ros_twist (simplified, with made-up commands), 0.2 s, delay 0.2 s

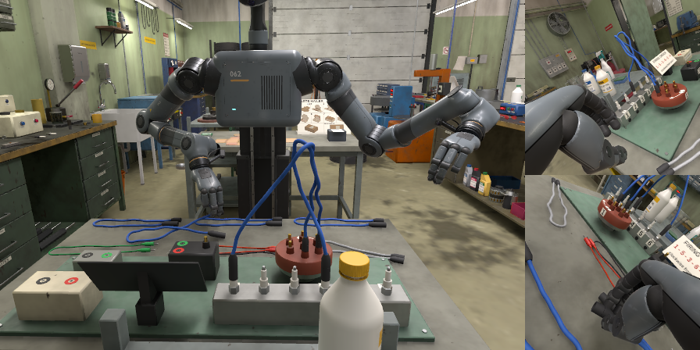R 293 -121 69, 1 5 -100, 88 48 3, 5, tips 16 35 123, 25 59 125, 6 55 125, -14 42 57. L 422 470 221, 17 -39 -90, -82 45 -35, 24, tips 17 -27 124, 25 -67 124, 6 -67 124, -13 -40 67. Base. Camera 1281 106 473, -96 -8 -28, -8 100 -1

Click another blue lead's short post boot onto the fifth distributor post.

right_twist: {linear: {x: 0.058, y: 0.016, z: 0.025}, angular: {x: -0.07, y: -0.51, z: 0.45}}
right_gripper: {position: 0.000}
right_thumb: {thumb_x: 0.000, thumb_y: 0.000, thumb_z: 0.000}
right_index: {index_x: 0.000, index_y: 0.000, index_z: 0.000}
right_middle: {middle_x: 0.000, middle_y: 0.000, middle_z: 0.000}
right_ring: {ring_x: 0.000, ring_y: 0.000, ring_z: 0.000}
left_twist: {linear: {x: 0.000, y: 0.000, z: 0.000}, angular: {x: 0.00, y: 0.00, z: 0.00}}
left_gripper: {position: 0.024}
left_thumb: {thumb_x: 0.000, thumb_y: 0.000, thumb_z: 0.000}
left_index: {index_x: 0.000, index_y: 0.000, index_z: 0.000}
left_middle: {middle_x: 0.000, middle_y: 0.000, middle_z: 0.000}
left_ring: {ring_x: 0.000, ring_y: 0.000, ring_z: 0.000}
cmd_vel: {linear: {x: 0.000, y: 0.000}, angular: {z: 0.00}}
